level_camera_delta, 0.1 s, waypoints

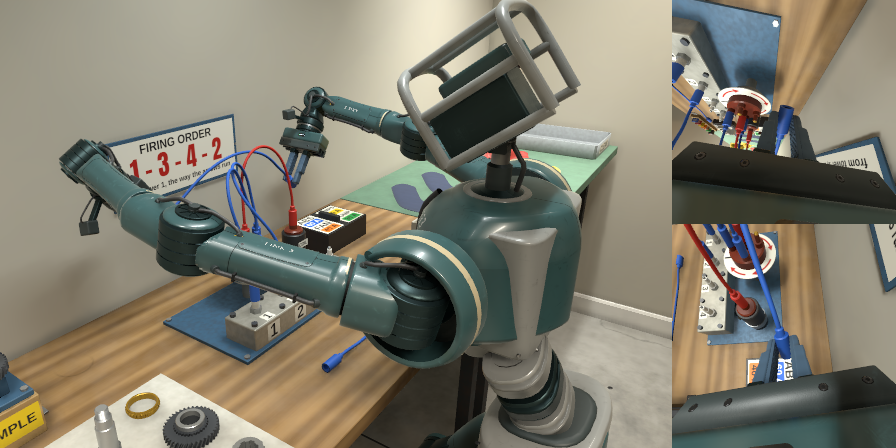R -113 433 1335, -32 81 -49, -88 -6 47, 17. L -355 430 1010, 32 80 51, -79 -7 61, 17. Base. Camera 1466, 0 39 92, 100 1 0

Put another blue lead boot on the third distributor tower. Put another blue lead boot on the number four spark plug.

R509481487484494505483 L524474512512503487483 B500500500
